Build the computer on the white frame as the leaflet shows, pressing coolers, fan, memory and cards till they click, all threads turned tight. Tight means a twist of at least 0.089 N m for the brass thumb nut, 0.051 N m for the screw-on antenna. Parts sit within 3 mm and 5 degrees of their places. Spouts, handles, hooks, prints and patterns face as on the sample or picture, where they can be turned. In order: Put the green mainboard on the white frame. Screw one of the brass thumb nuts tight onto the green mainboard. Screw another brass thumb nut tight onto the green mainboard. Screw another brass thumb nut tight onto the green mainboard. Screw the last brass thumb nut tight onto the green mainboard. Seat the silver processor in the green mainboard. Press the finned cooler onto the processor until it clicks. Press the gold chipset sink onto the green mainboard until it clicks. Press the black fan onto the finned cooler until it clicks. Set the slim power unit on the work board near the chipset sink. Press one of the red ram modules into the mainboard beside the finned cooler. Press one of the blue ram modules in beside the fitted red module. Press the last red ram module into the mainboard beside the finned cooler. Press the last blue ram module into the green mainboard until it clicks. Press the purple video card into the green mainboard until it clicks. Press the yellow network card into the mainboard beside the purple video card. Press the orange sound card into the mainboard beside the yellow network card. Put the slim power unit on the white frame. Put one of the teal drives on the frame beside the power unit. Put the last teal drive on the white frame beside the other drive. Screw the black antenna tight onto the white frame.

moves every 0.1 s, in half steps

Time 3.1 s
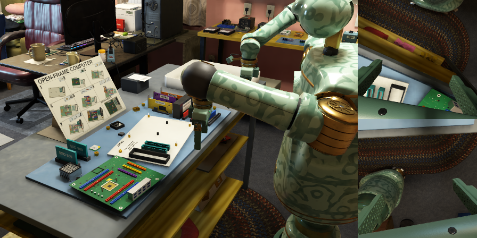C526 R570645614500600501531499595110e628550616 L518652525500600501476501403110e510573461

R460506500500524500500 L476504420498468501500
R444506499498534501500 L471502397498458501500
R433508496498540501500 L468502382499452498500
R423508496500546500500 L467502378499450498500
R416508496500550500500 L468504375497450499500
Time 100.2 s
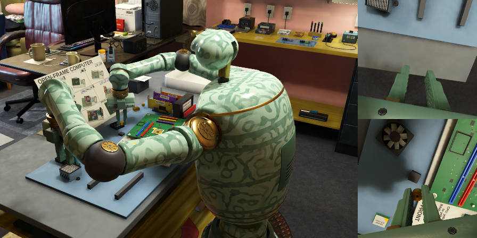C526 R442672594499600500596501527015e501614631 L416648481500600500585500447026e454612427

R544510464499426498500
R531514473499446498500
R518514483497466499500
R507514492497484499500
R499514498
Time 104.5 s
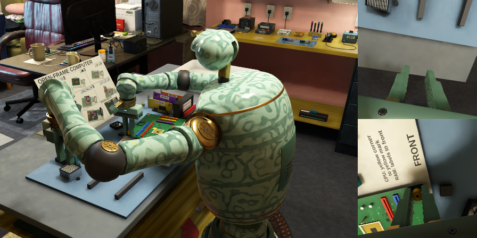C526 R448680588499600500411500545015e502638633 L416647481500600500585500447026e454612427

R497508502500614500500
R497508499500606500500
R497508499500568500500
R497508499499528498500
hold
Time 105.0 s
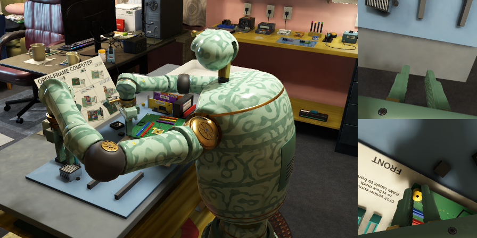C526 R448680589499600500462500593015e502642632 L416647481500600500585500447026e454612427

hold
R497506499499500498510
R499504498499492498500
R497502499500456500500
R497502502500418500500
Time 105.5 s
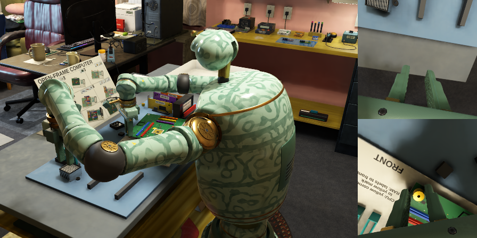C526 R448680588500600500451500587025e502641633 L416648481500600500585500447026e454612427

R497502502500398500500
R497504502499392498500
R497502502499392498500
R498502501498394501500
R498502501498394501500
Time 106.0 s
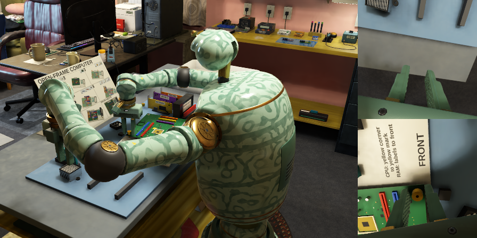C526 R448680588500600500400500510025e502634634 L416648481500600500585500447026e454612427

R497504502500392500500
R494502501500392500500e504474507
R496502500500394500500
R498502501499394498500
R497504502499392498500
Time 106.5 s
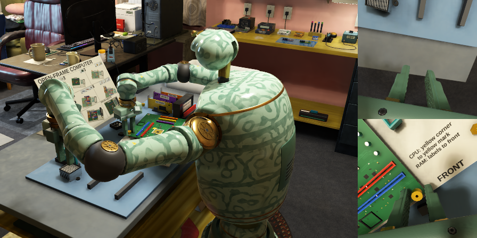C526 R448680588500600500437500423025e502628635 L416647481500600500585500447026e454612427

R496504500498392501500
R496504500498394501500
R497502502500394500500
R497502502499392498500
R498502501499392498500
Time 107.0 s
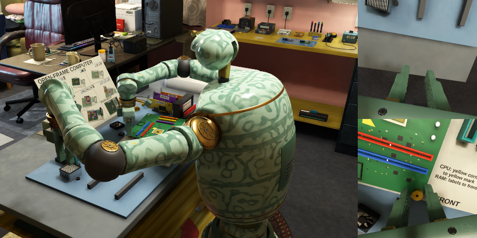C526 R448680588500600500529500404025e502622634 L416648481500600500585500447026e454612427

R497502502498392501500
R496502500498392501500
R496504500500394500500
R497504502500394500500e505480504
R497502502499394498500
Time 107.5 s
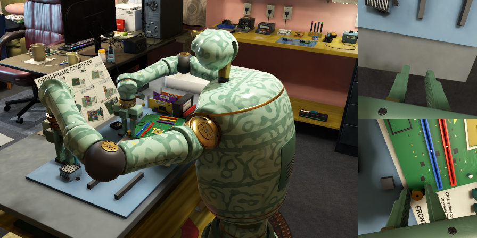C526 R448680588499600500596501471025e502618634 L416648481500600500585500447026e454612427

R497502502499392498500
R496502500500400500500
R497504499500436500500
hold
R497502502500496500500
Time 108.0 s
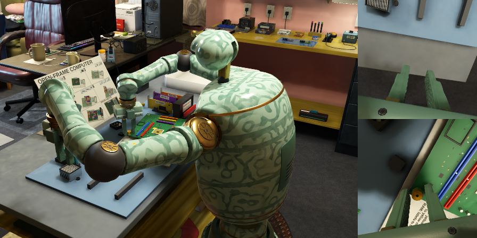C526 R448680588500600500593500538025e502616633 L416648481500600500585500447026e454612427

R497502502500500500486
hold
hold
hold
R496504500499508498500
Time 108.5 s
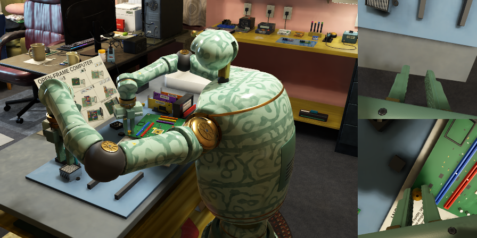C526 R448680588499600500593501538015e502616633 L416648481500600500585500447026e454612427

R496504500499544498500
R496504500500586500500
R496504500500606500500
R496504500500610500500
R496504500500610500500
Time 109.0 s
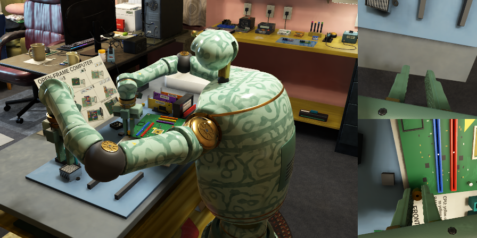C526 R448680588500600500595500467015e502618634 L416647481500600500585500447026e454612427

R496504500500610500500e510512513
R496504500500612500500
R496504500500612500500
R496504500500610500500
R496504500500610500500
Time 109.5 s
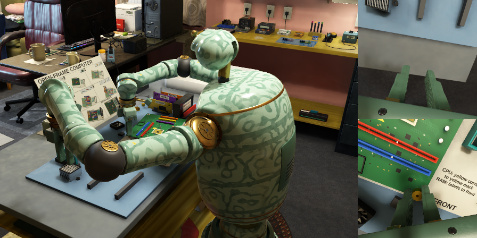C526 R448680588500600499522499402015e502623635 L416648481500600500585500447026e454612427

R496504500500610500500
R496504500500610500500
R496504500500610500500
R496504500502610499500e502520503
R497504499502612499500
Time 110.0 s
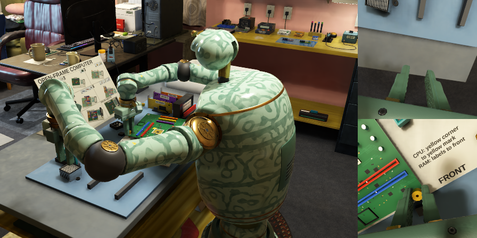C526 R448680588500600500429500429015e502628635 L416648481500600500585500447026e454612427

R497504499500612500500
R497504499500610500500
R497504499500610500500
R497504499500612500500
R497504499500610500500
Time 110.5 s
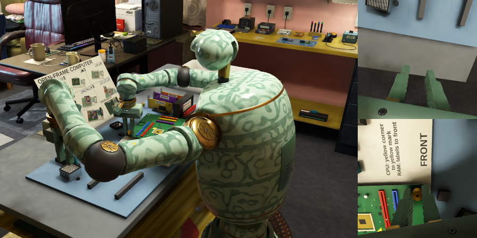C526 R448680588500600500403500523015e502635634 L416648481500600500585500447026e454612427

R497504499500610500500
R497504499498610501500
R497504499498610501500
R497502499499604498500
R496502497499566498500
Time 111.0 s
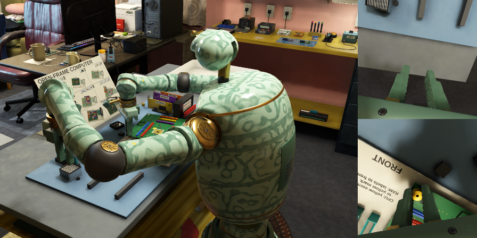C526 R448680589500600500466500594015e502641633 L416648481500600500585500447026e454612427

R496502497500524500500
hold
hold
R497502499498498501510
hold
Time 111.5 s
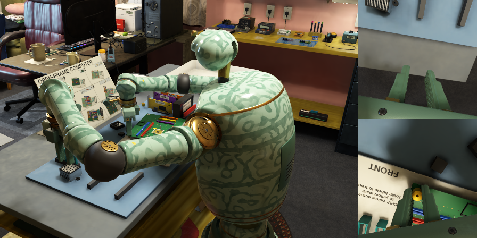C526 R448680589499600500477500597025e502642632 L416648481500600500585500447026e454612427

R497504499
hold
R496504500499492498500
R497502502499456498500e501488506
R497502502500416500500
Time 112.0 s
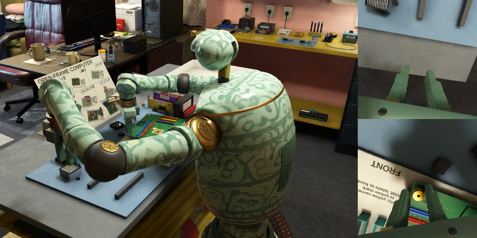C526 R448680588500600499464501593025e502642632 L416648481500600500585500447026e454612427

R497504502500394500500
R497502502500390500500
R496502500500390500500
R497502499500390500500
R498502501498390501500
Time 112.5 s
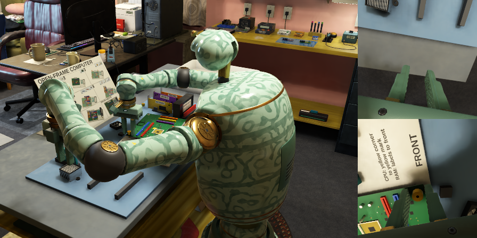C526 R448680588500600500402500521025e502634634 L416648481500600500585500447026e454612427

R497502502498390501500
R497504502500390500500
R497504502499390498500
R497502502499390498500e504474507
R497502502500392500500
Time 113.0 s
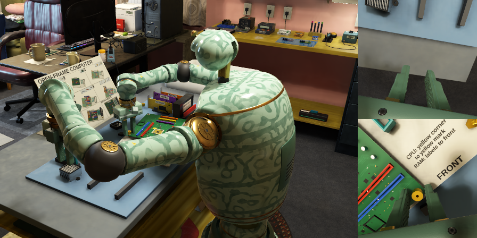C526 R448680588500600500430500429025e502628635 L416648481500600500585500447026e454612427

R496502500498392501500
R496502500500390500500
R497502502500390500500
R498504501499390498500
R497504502497390499500
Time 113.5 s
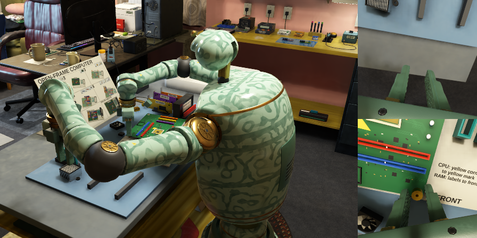C526 R448680588500600500523500403025e502622634 L416648481500600500585500447026e454612427

R496502500498390501500
R497502502500390500500
R497502502500390500500
R496502500500390500500
R497502499499390498500
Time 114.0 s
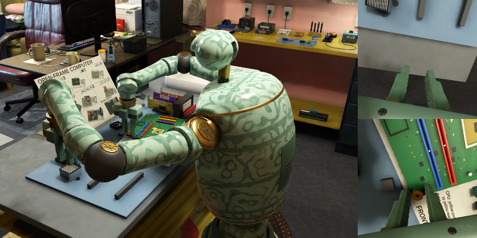C526 R448680588499600500594501467025e502618634 L416648481500600500585500447026e454612427

R497504502499390498500
R497504502500390500500
R496502500498390501500e507482505
R496502500499398498500
R497504502499436498500
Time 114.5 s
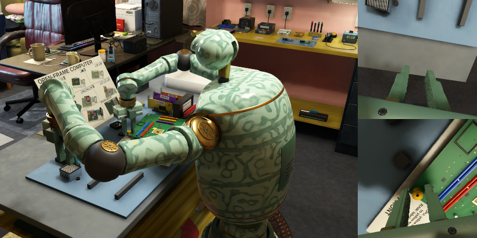C526 R448680588500600500580501561025e502615633 L416647481500600500585500447026e454612427

R497504502500476500500
hold
R498502501500500500486 L497502504
R497502499
hold
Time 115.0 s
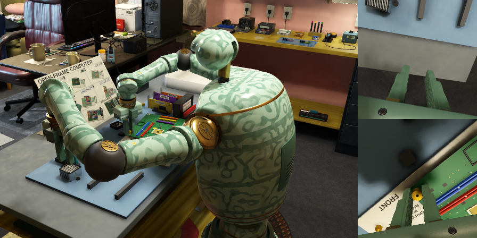C526 R448680588499600500572501569016e502614633 L416648481500600500585500447026e454611427

hold
R497502502500508500500
R497502502500546500500
R497502502500586500500
R496502500500606500500
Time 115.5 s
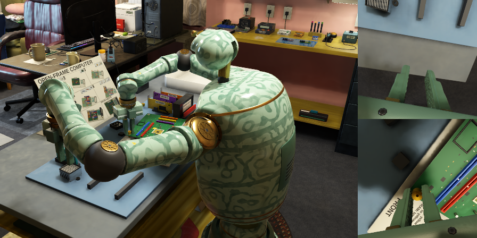C526 R448680588499600500590501543016e502615633 L416648481500600500585500447026e454611427

R496502500500610500500
R496502500500610500500
R496502500500610500500
R496502500500612500500
R496502500500612500500e506512510
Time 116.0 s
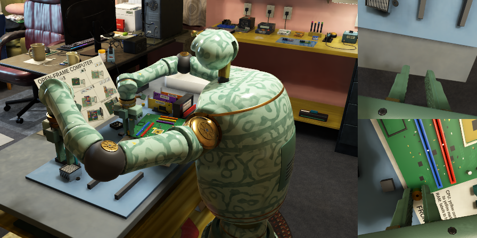C526 R448680588500600500589500455016e502618634 L416647481500600500585500447026e454611427

R496502500500610500500
R496502500500610500500
R497502499500610500500
R497502499500612500500
R497502499500612500500
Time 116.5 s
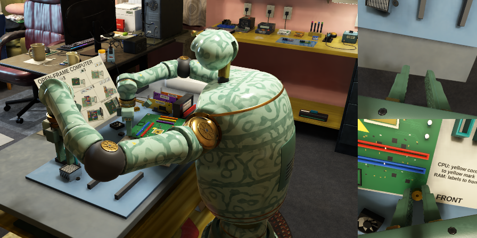C526 R448680588500600500499500400016e502624635 L416648481500600500585500447026e454612427

R497502499500610500500
R497502499500610500500
R497502499500610500500
R497502499500612500500
R497502499500610500500e505522504
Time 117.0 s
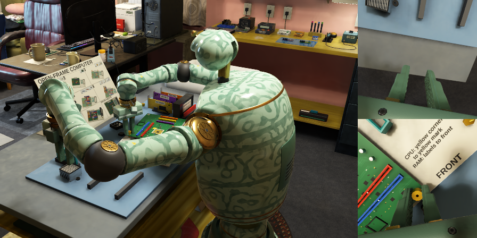C526 R448680588500600500414500448016e502629635 L416648481500600500585500447026e454612427

R497502499500610500500
R497502499500610500500
R496502497500610500500
R496502497500610500500
R496502497500610500500
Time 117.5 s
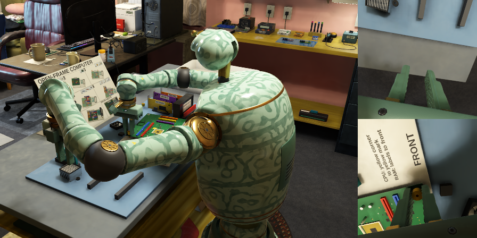C526 R448680589500600500411500545016e502636634 L416648482500600500585500447026e454611427

R496502497498604501500
R496502497498566501500
hold
R497502499499504498500
hold
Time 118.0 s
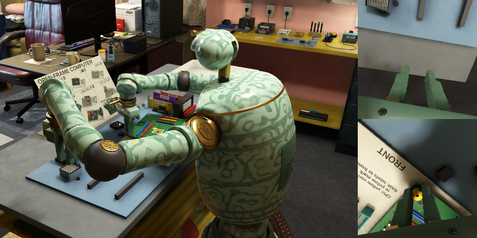C526 R448680589500600500443500582016e502639633 L416647481500600500585500447026e454611427

hold
R496502497498498501510
R496502497500498500509
R497504499500492500500
R497504502500456500500
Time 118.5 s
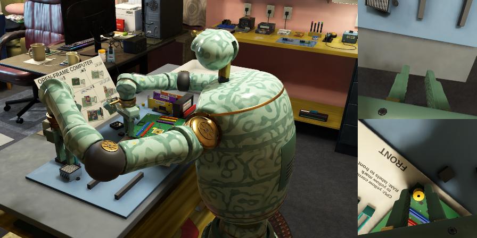C526 R448680588499600500441500581025e502639633 L416648481500600500585500447026e454611427

R497502502499414498500
R497502502499394498500
R497504502500390500500
R497504502498390501500e507476512
R497502502497390499500
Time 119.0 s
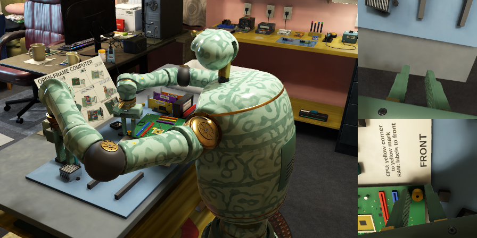C526 R448680588500600500400500504025e502633634 L416648481500600500585500447026e454611427

R497502502500390500500
R497502502500390500500
R498502501500392500500
R497502502500392500500
R496502500500390500500
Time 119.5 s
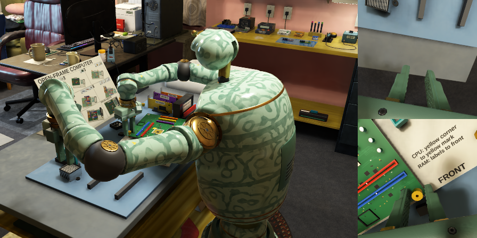C526 R448680588499600500442500418025e502626635 L416648481500600500585500447026e454611427

R496504500499390498500
R497504502497390499500
R497502502497390499500
R498502501500390500500e507478508
R497502499500390500500
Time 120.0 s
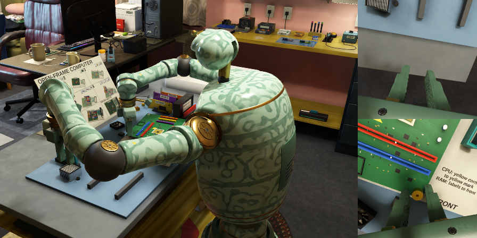C526 R448680588500600500539500408025e502621634 L416648481500600500585500447026e454611427

R497504502500390500500
R497502502498390501500
R496502500499390498500
R496502500499390498500
R496502500500390500500
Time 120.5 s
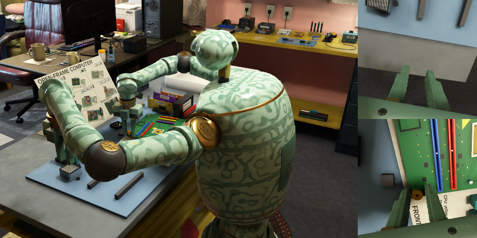C526 R448680588500600500599500483025e502617633 L416647481500600500585500447026e454612427

R498502501498390501500
R497504502500390500500
R497504502499390498500
R496504500499390498500
R496502500500398500500
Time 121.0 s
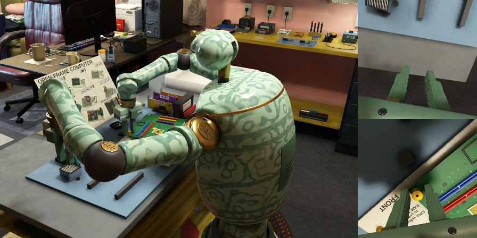C526 R448680588500600499567501574025e502614633 L416648481500600500585500447026e454612427

R497502502500434500500
hold
hold
R496502500500500500486
hold
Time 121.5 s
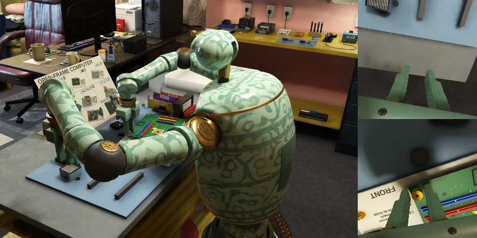C526 R448680588500600500542500591022e502613632 L416648481500600500585500447026e454612427

hold
hold
R497502502500508500500
R497502502500546500500
R497502502500586500500
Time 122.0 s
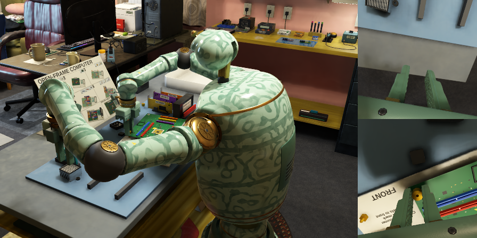C526 R448680588500600500554501584016e502613633 L416648481500600500585500447026e454612427

R497502499500606500500
R497502499500610500500e506508510
R497502499500610500500
R497502499500610500500
R496502500500612500500
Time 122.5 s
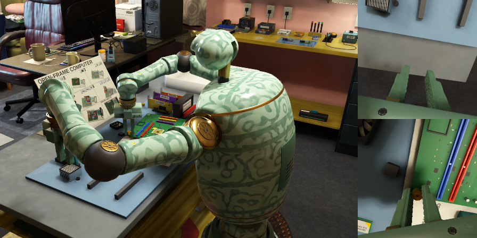C526 R448680588500600500600500501016e502617634 L416648481500600500585500447026e454612427

R496502500500612500500
R496502500500610500500
R496502500500610500500
R496502500500612500500
R497504502500612500500
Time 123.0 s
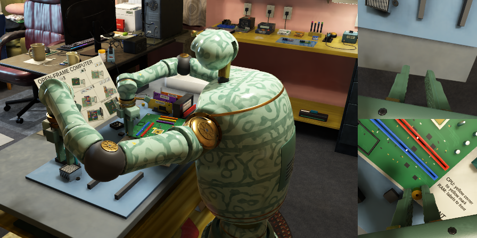C526 R448680588500600500554500416015e502621634 L416648481500600500585500447026e454612427

R498504501500612500500
R498504501500612500500
R497504499500612500500
R497504499500612500500
R497504499500612500500e504520507
